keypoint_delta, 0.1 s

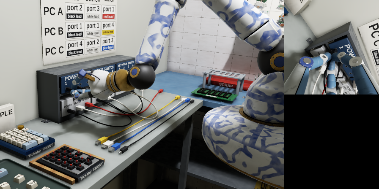R -195 264 871, -82 34 47, 28 -48 83, 2, tips 0 -9 147, 7 4 146, -9 4 147. Base. Camera 383, 2 29 96, 100 -6 0

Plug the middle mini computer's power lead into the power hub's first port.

R493499505502499504500503496t500506497i493496497m510496495 B500500500
